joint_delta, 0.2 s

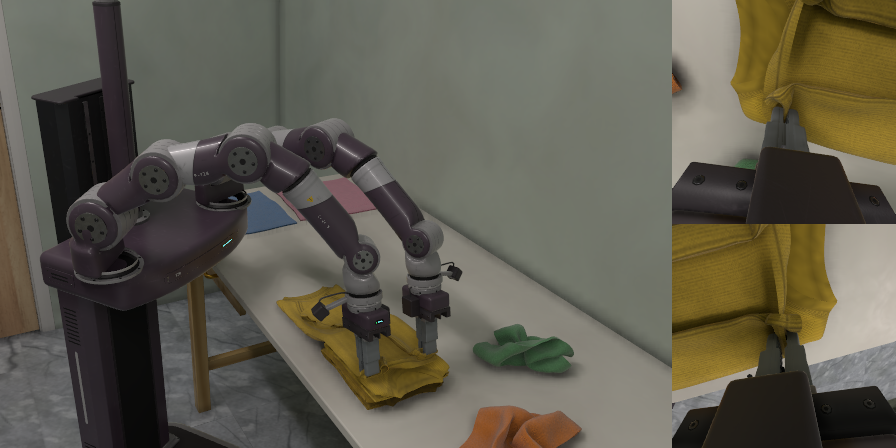R joints -20 51 11 77 -16 35 -24, 549 -43 841, 18 -11 -98, 82 -53 21, 8. L joints -10 71 -11 69 6 41 -118, 624 75 840, 17 -10 -98, -82 54 -20, 4. Torso joints 674. Base. Camera 974 -1063 1648, -40 81 -42, 89 45 3

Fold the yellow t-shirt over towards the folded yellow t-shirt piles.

R502514502490489494508499 L499522500478505498497497 T498 B500500500
